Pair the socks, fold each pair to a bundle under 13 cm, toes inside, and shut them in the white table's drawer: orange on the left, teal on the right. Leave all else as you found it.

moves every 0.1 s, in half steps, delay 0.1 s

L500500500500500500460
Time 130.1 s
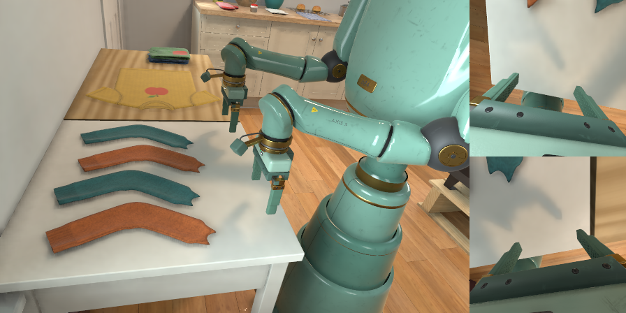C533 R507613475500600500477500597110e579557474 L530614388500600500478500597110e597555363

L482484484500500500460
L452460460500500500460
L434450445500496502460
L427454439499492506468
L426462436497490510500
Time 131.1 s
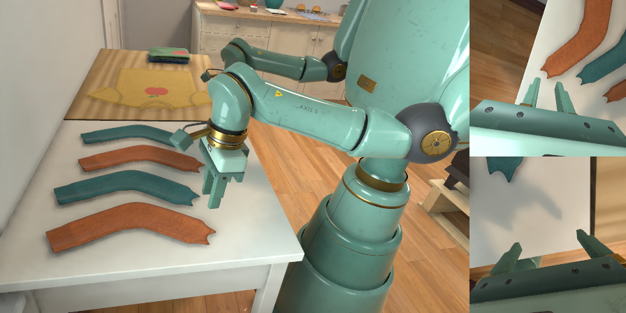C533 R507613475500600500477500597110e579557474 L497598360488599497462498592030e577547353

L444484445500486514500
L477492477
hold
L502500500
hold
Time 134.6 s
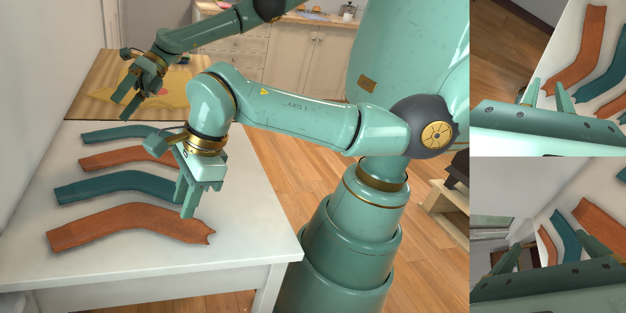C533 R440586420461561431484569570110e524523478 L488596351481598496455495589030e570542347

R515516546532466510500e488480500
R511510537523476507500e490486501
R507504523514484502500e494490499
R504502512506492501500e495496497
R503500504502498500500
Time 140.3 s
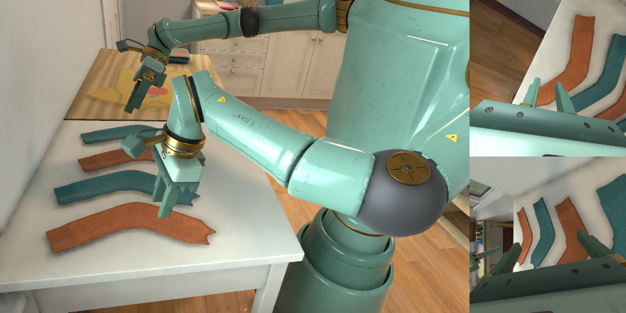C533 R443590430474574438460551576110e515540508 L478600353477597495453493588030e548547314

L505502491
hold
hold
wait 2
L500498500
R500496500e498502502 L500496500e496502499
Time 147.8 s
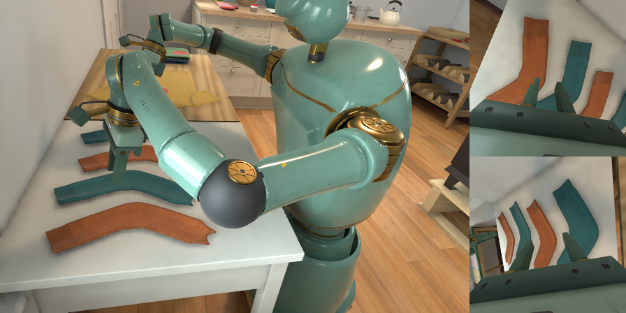C533 R441594456477582448474546585043e488566546 L447603379480598494449495586030e507566330

R590526482521520478500 L434510547498494502500
R586528472521522478500 L438510558498494502500
R583528461521522478500 L444510565498494502500
R574528455523522479500 L451510573498494502500
R566528452525524479500 L459510581498494502500
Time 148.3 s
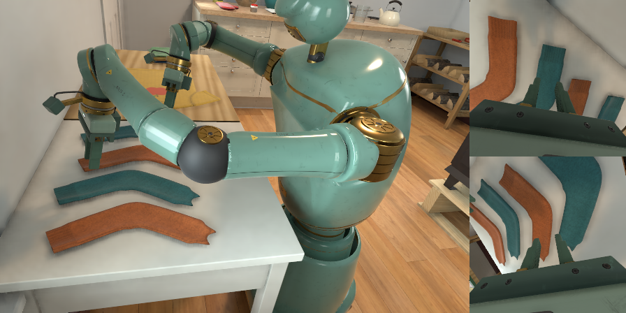C533 R464602448486594470501531595029e482559538 L430607394483598491444498583030e496567353

R553530446527526481500 L472512586498494502500
R540528443526526483500 L486512587498494502500
R523526442524524485500 L500510588498496502500
R510524445523522487500 L512510585500496502500
R504514466514514493500 L510506554500496502500
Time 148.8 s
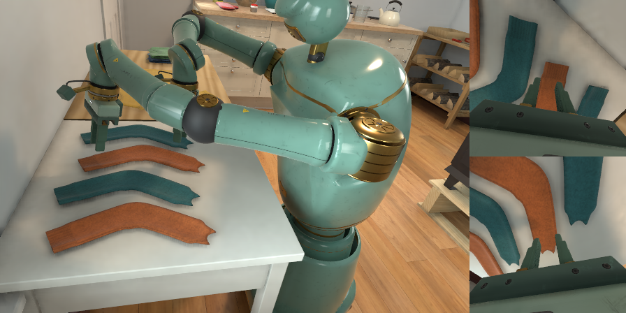C533 R474610433498600496527504596029e472549510 L425610418484598488440500580030e493565382

R501504488 L506500518
hold
hold
hold
hold
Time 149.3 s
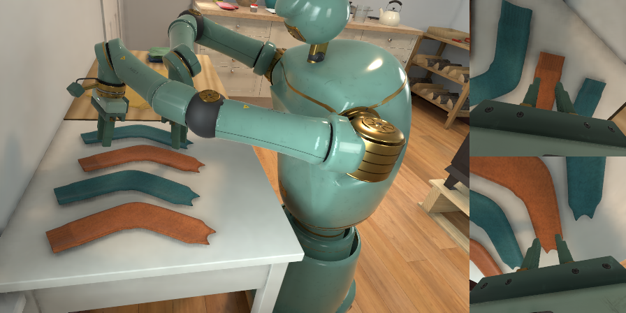C533 R474611430500600500531500595029e470547502 L426611422484598488439500579030e494565387

hold
R502496502
hold
R502498500
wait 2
R500524500 L500522500
R500548500 L500544502
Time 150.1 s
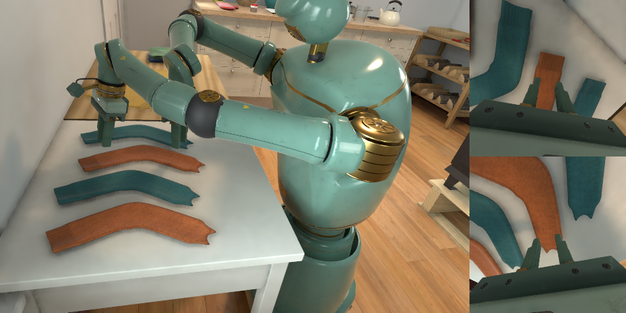C533 R474611430500600500531500595029e471547502 L426611422484598488439500579030e494565387

R500552502 L500550502
R502544502 L500542502
R502534500 L502532500
R502526500 L502526500
R502514500 L500514498
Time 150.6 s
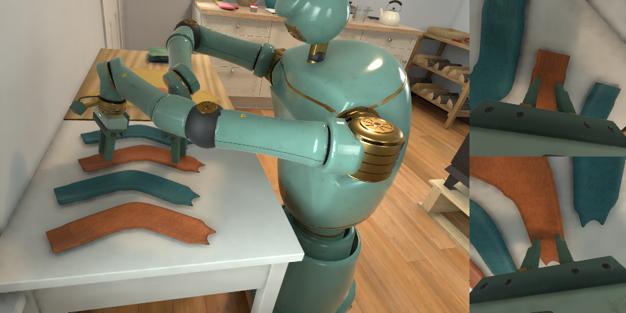C533 R474623431500600500531500595029e469555502 L426623422484598488439500579030e494572387

L502504500
hold
hold
L500502500
L500504500
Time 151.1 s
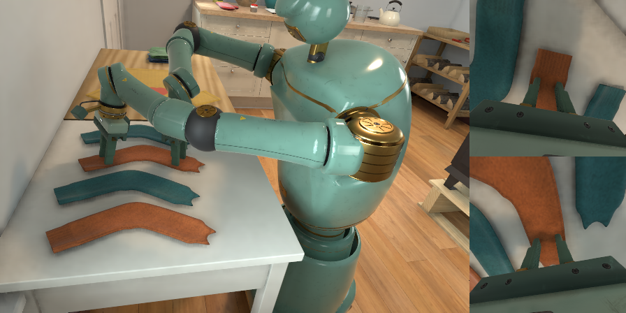C533 R474625431500600500531500595029e469556502 L426625422484598488439500579030e494573387

hold
hold
R500500500500500500490 L500502500500500500490
R500502500500500500490 L500502500500500500490
R500502500500500500490 L500502500500500500490
R500502500500500500490 L502502500500500500490
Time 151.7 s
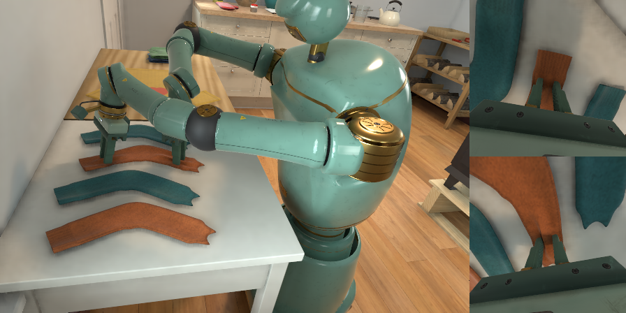C533 R474625431500600500531500595019e469556502 L426625422484598488439500579020e494573387

R500502500500500500490 L502502500500500500494
R500502500500500500490 L500502498500500500495
R500502500500500500495
R500502500500500500495
hold
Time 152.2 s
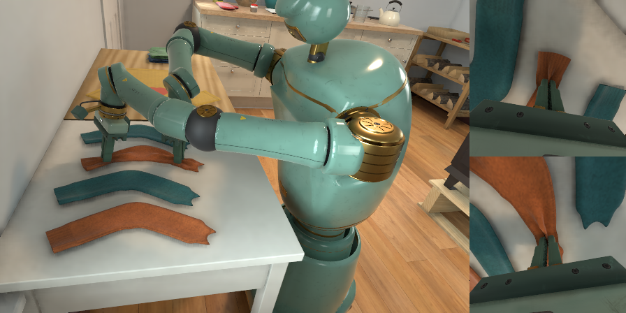C533 R474625431500600500531500595003e469556502 L426625422484598488439500579003e494573387

hold
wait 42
R501474496 L501476496
R502446490 L502448490
R507434477 L507434477
R511440461498500502500 L511438461500500498500
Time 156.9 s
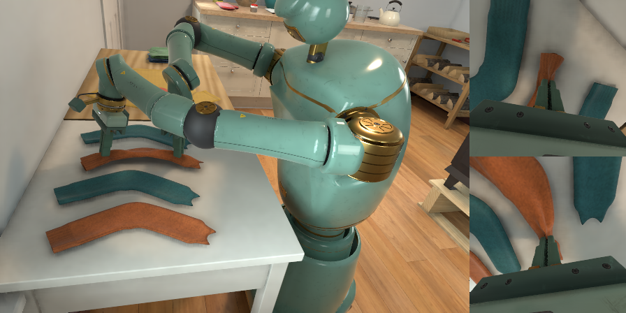C533 R474618429500600500531500595003e469552501 L427618421484598488439500579003e494571386

R513452443496500501500 L511452443503500497500
R514464431495500503500 L514464429503500497500
R516476420493500505500 L517478418503500495500
R520488412489500504500e505502431 L518488412504500493500
R519496408488500506500e505514431 L519496408506498493500
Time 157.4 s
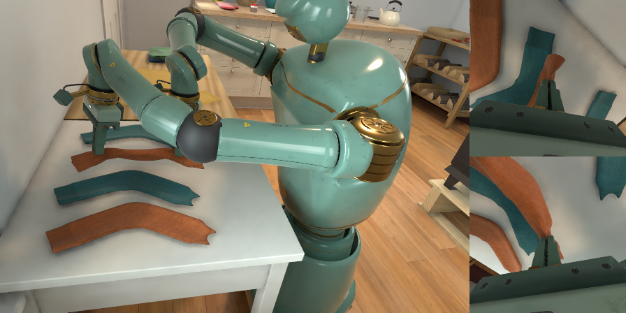C533 R478607411497600495531505595003e471544487 L430607403486599490439500579003e493567367

R517498407488500508500 L519500406506498493500
R519498406486498507500 L520500404506500491500
R519500414487498505500 L518500410504500493500
R512500447491500504500 L512500445
R504500482 L505500485500500498500
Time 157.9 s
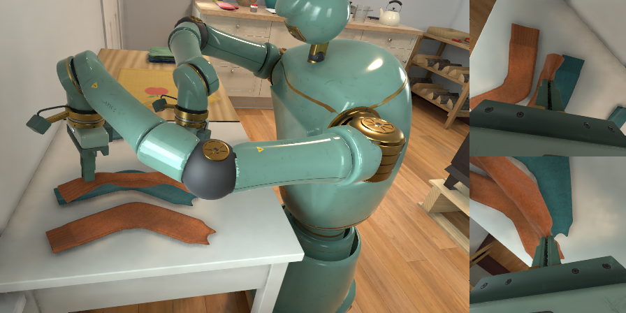C533 R483607387492599485530516594003e474547467 L434607378492600494439499579003e499568346

hold
hold
L500498498
hold
hold
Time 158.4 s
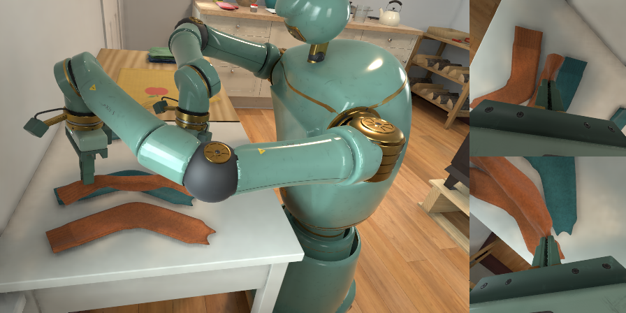C533 R483607386492598484530518594003e475547466 L435607377493600495439500579003e499568344

hold
R504514472500498500500 L507514471500498500500
R510528445 L511528443
R512534437 L512534437
R510534449500498502500 L510534447500498500500
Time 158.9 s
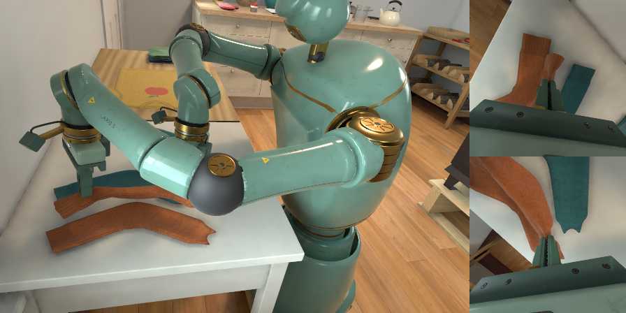C533 R484611378492598484529517594003e477550460 L436611369493600495438500578003e501570340

R509534461 L509534461
R507536469 L507534469
R505534479 L505534479
R503530486500500500532 L503530486500500500532
R502516492 L504516493
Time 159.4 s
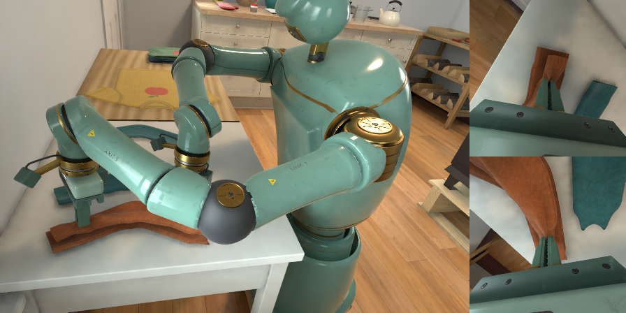C533 R485621370492598485528517594003e481557450 L437621360493600494437500578003e506577333

hold
R502498500 L502498502
hold
hold
hold
hold
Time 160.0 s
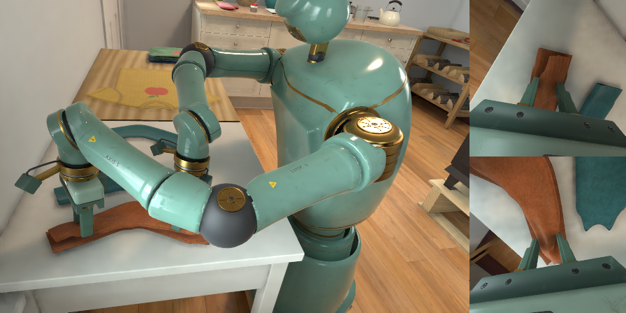C533 R485622369492598485528517594035e481559449 L438622360493600494437500578035e506578332

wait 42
R502492500 L500492500
R502460500 L500460500
R502430500 L502430500
R502446502 L504444501
hold
hold
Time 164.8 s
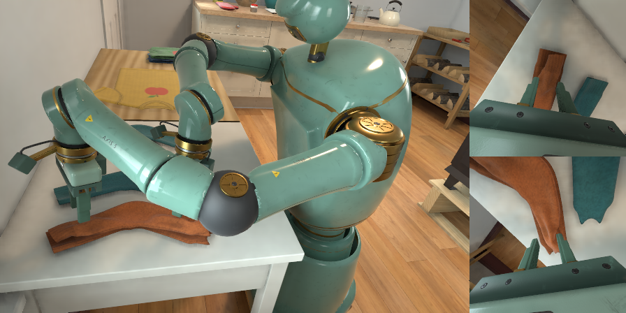C533 R485612369492598484528517594035e482553449 L438612360492600494437500578035e506572332

L500500500
R504498501
hold
hold
R502498500 L502498502
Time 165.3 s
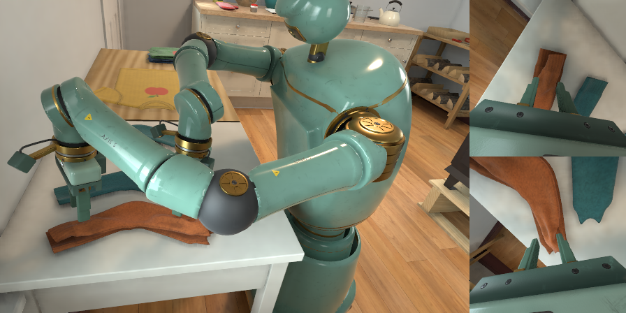C533 R485612369492598485528517594035e482553449 L438612360493600494437500578035e506572333

L502496502
hold
R502500500
hold
R497498524500494502495 L502498490500506500495
R487498565501486504500 L503498470500516498500
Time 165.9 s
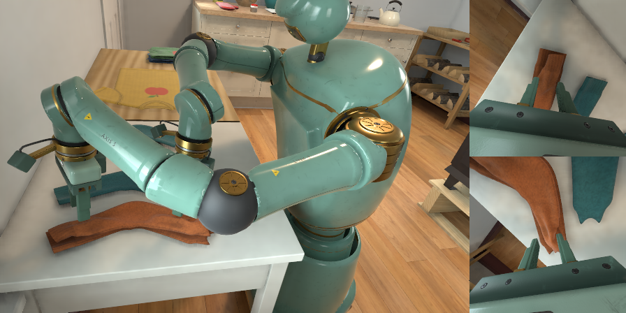C533 R486612369492598485528517595034e482552449 L438612360493600495438500579035e505572333

R477498593503480507500 L507498459499524496500e512512484
R468498597503478507500 L514498456499526496500
R457498591503478505500 L525498461500526498500
R446496584505478505500 L536496469500526498500
R434496575505478505500 L546498478499524496500
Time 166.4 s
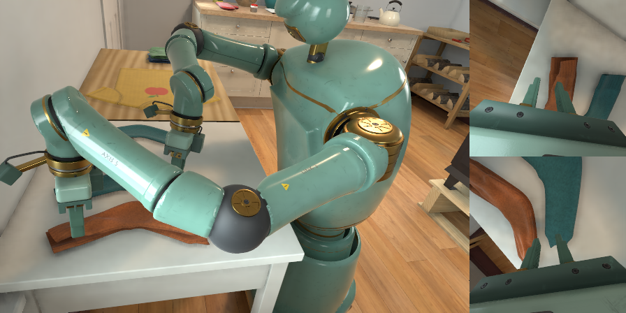C533 R477612393489598484508517598030e472551471 L442612349494600496457501590030e509574327

R424498565505478505500e483526564 L556498488499524496500
R414498552505478507500 L565498502501526496500
R409498541506478508500 L572498516501528496500
R406498526506476508500 L575498531501528496500
R405498513505476507500 L576498546501528496500
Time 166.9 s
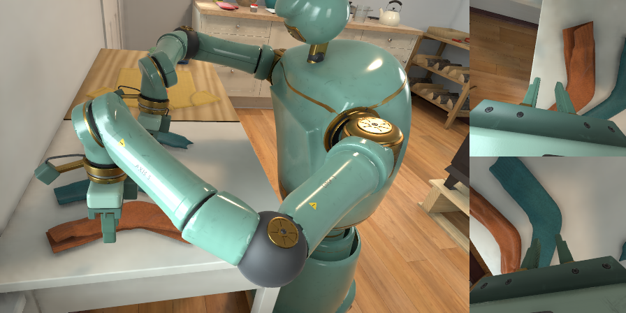C533 R454611408487598485486513598030e468557488 L458611349495600497482502598030e520575316

R410498498504476509500 L572498562501528494500e512500491
R418496483504476509500 L563498574501528494500
R429496471504476509500 L550498585501528496500
R441496464504478509500 L538498593501526496500
R456496457504478509500 L525498598503526497500
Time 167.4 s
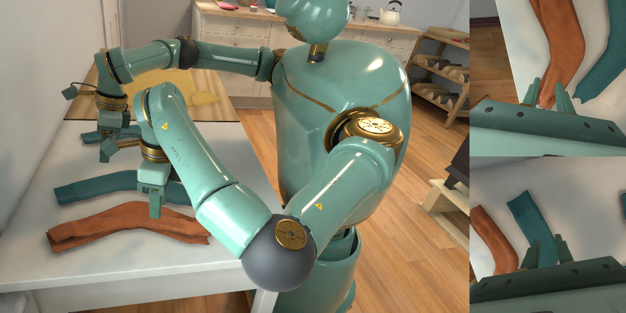C533 R431611405485598486462507592030e468562480 L475611368497600498509502600030e522574314

R472498453504478509500 L510498601503526497500e444502557
R487498450504478509500 L497498602501526496500e439506568
R499496449505478507500 L485498603503526497500e439504578
R505496460503482507500 L486498581502520498500e455502562
R504496480 L494498537502510500500e481502530
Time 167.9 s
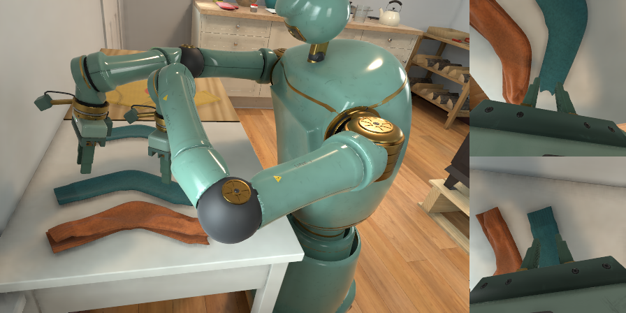C533 R426611392482598487444501583030e474564462 L475611395500600500533500595030e507574331

R501496494 Le497502505
hold
hold
hold
hold
R500498498
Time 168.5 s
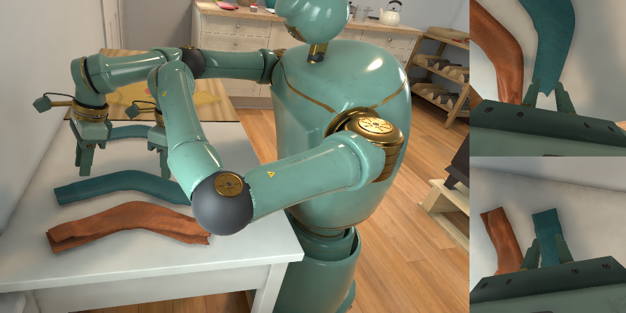C533 R426611391481597486442500582030e474564460 L474611397500600500535500594030e505574334

hold
hold
hold
R502522502 L500524500
R500544502 L500550500
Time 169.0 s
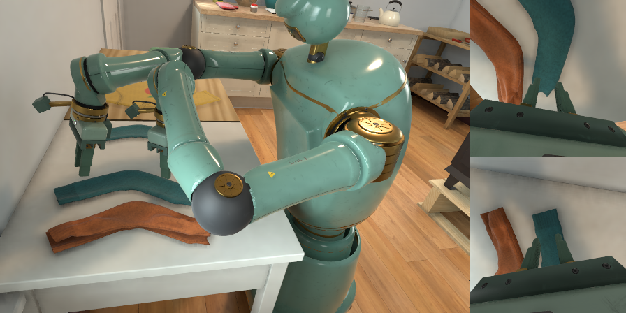C533 R426611391481597486442500582030e475564459 L474611397500600500535500594030e505574334

R500550502 L500554500
R500542502500502500500 L500546500e507546504
R502534500 L502536502
R502528500 L502528500
R502516500 L502516500
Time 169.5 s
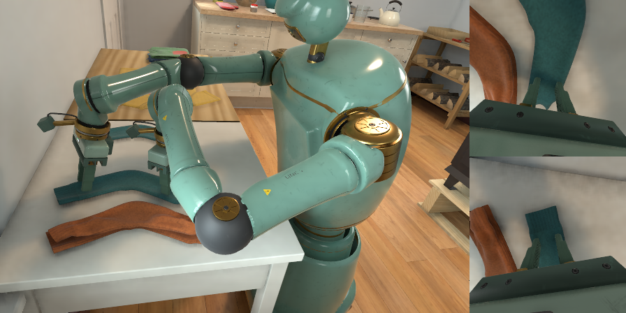C533 R426623391481597487443500582030e474570460 L474624397500600500535499594030e506585335

hold
L502506500500502500500
hold
hold
R500500500500500500490 L502504500498500500490
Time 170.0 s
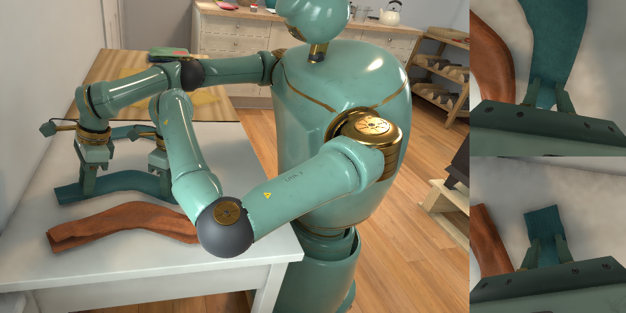C533 R426625391481597487443500582030e474571460 L474625397500600501535499594030e507587335

R500500500500500500490 L502502500498500500490
R500500500500500500490 L502502500500500500490
R500500500500500500490 L500502498500500500490
R500500500500500500495 L500502498500500500494
R500500500500500500495 L500502500500500500495
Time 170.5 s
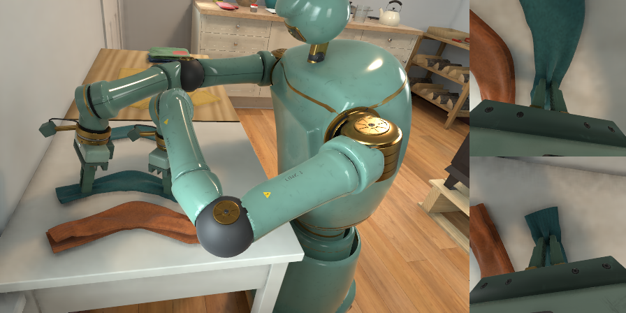C533 R426625391481597487443500582010e474571460 L474625397500600500535500594010e507586335

hold
hold
hold
R499474504 L501474504
R500448510 L500446510
R497434524 L499434524e480448518
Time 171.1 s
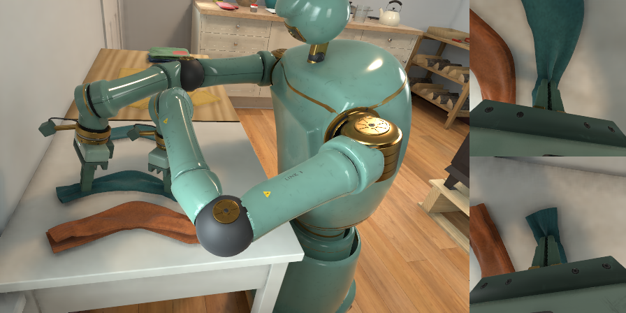C533 R426623391481597487443500582003e474570460 L474623397500600500535500594003e506585335

R495440538502500498500 L495438538
R491452555 L490450555502500502500
R488462571503500497500 L488462569505500505500
R485476585503500495500 L487476583506500508500e473492564
R484488591504500493500 L485488591506500510500e475508572
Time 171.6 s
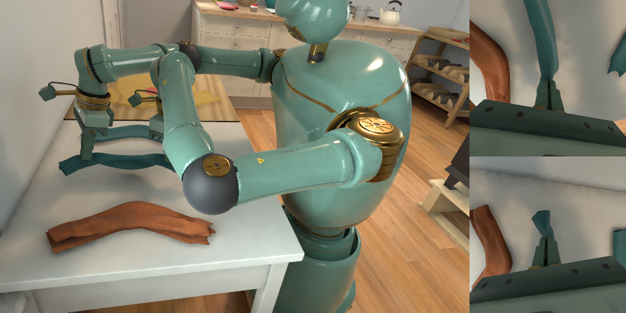C533 R424608403482598488443500582003e470563472 L472608410498600502535499594003e499572344

R482496596506500491500 L483496595508500512500e479512575
R484500597506500491500 L485500595508500512500e483516574
R484500597506500491500 L485500595508500512500e487518577
R484500591506500491500 L484498589508502510500
R491498557 L491498555506502508500
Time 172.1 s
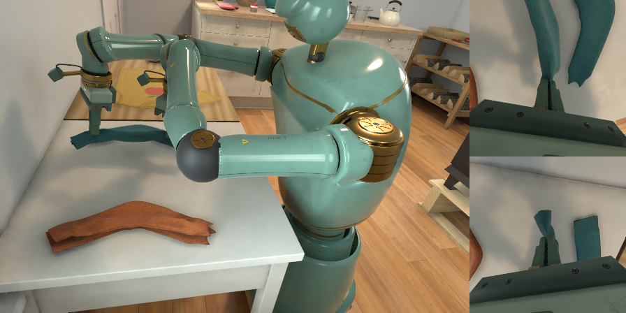C533 R419607429489599492443500582003e467563491 L467607435489599508535497593003e494574365

L498500518
hold
R500500498
R500500502
hold
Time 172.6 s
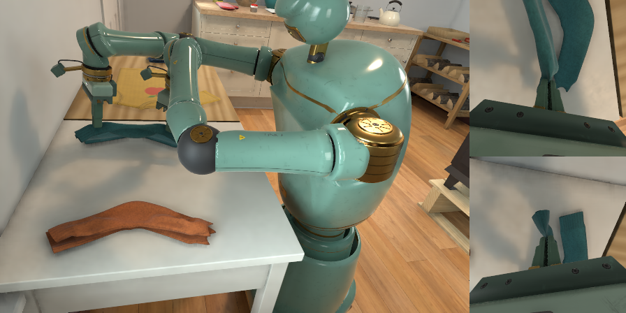C533 R418607436491599494443500582003e467563495 L466607442486598511536495593003e494576371

hold
R500500500
hold
hold
R502498500 L502498500
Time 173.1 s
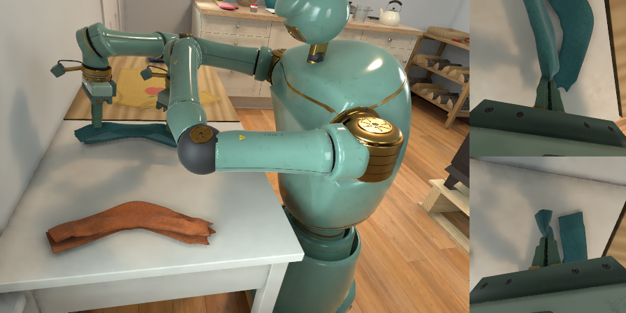C533 R417607436491599494443500582003e467563495 L466607442486598511536495593003e493576371

hold
hold
hold
hold
R495500540 L495500540
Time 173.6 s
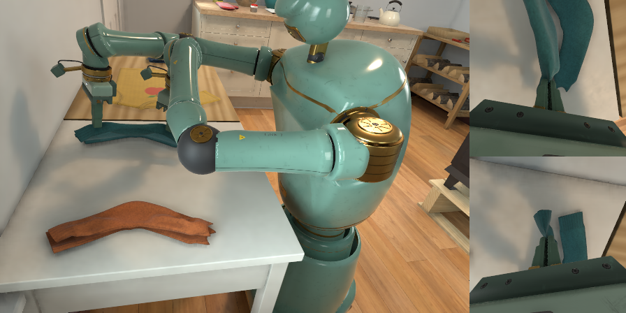C533 R417607436491599494443500582003e467563496 L466607442486598511536495593003e493576371

R489500577 L489500577
R487502595500502500500 L487502593e507498594
R489506586 L489504586e512504591
R493518560e508508545 L495518560
R496534534 L496534534
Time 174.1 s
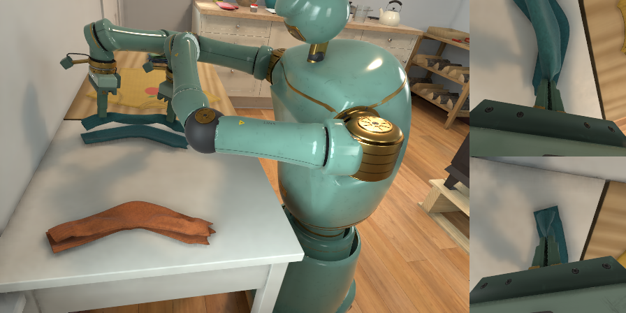C533 R415608454491599494443500582003e469565510 L463608460486599510536495593003e495575390

R500542502 L499544504
R502546480 L502548482
R504544474 L504544474
R504538480500500500532 L504538480500500500531
R502520490 L502522490500500500500
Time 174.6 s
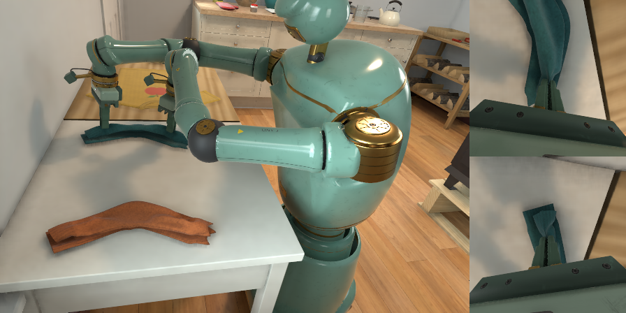C533 R414620455492599494443500582003e469570511 L463619461486598511536495593003e496583390

hold
R502498498
L502498500
hold
hold
hold
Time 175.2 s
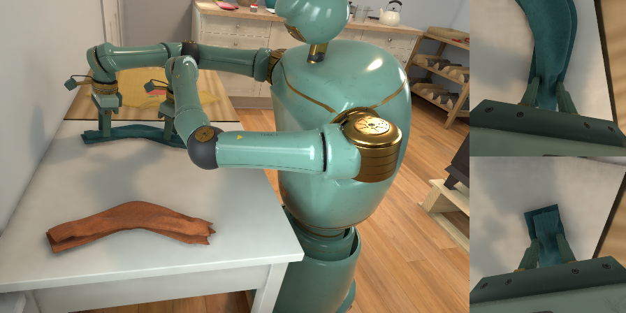C533 R415622454492599494443500582035e469572510 L463622460486598511536495593034e496585388

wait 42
R502492500 L502492500
R502460500 L502460500
R502430500 L502430500
R502444500 L502446500
hold
hold
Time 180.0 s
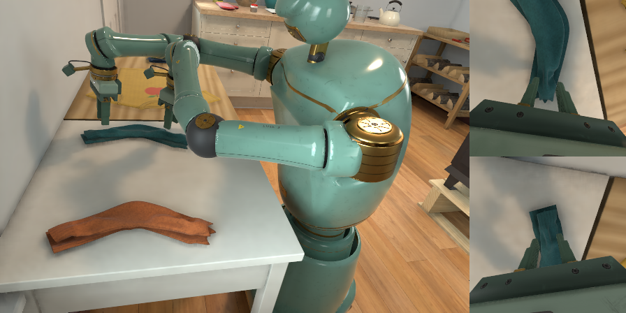C533 R415612454491599494443500582035e469566509 L463612460486598511536495593034e495578389

hold
hold
hold
R502498498
hold
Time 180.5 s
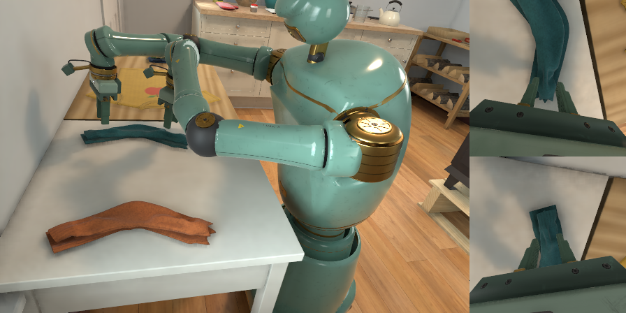C533 R415612454492599494443500582035e469566509 L463612460486598511536495593034e495577389

hold
hold
R531496501502492500539 L518496455496520501540
R559496501504484501500 L535496408491540502500e494518408
R570494499504480501500 L541496390491548502500e499520395
R569496501504480499500 L541498392490550500500e505512397
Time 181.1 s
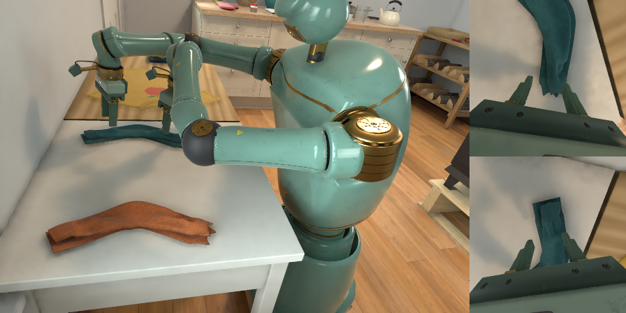C533 R421612454491599495439499579071e470566513 L467611450486598510550498587073e494579379

R569498503505480497500 L539498392488548499500e512506400
R571496502505480497500 L541496392488548499500e520506402
R571496502504480499500 L543496393490550498500e526506403
R571496504504480499500 L541498392490550498500e532504403
R569498503504480499500 L539498390490548498500e541492401
